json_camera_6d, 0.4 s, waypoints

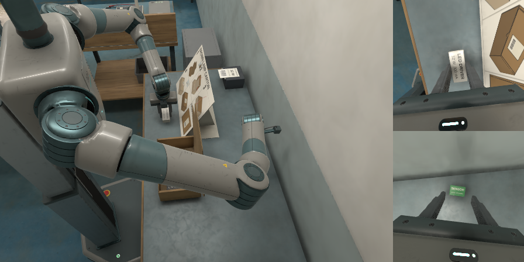R 286 130 1123, 30 61 73, -13 79 -60, 75. L -165 -88 1354, -3 49 87, 99 -10 9, 39. Base. Camera 1050, 1 -61 -80
{"right": {"position": [0.286, 0.130, 1.123], "rotation": [0.945, -0.085, -0.315, -0.131, 0.786, -0.604], "gripper": 0.075}, "left": {"position": [-0.165, -0.088, 1.354], "rotation": [-0.130, -0.863, 0.488, 0.991, -0.099, 0.088], "gripper": 0.039}, "base": [0.000, 0.000, 0.000]}

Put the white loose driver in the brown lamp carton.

{"right": {"position": [0.286, 0.130, 1.123], "rotation": [0.945, -0.085, -0.315, -0.131, 0.787, -0.603], "gripper": 0.075}, "left": {"position": [-0.159, -0.109, 1.291], "rotation": [0.018, -0.868, 0.496, 1.000, 0.019, -0.004], "gripper": 0.030}, "base": [0.000, 0.000, 0.000]}
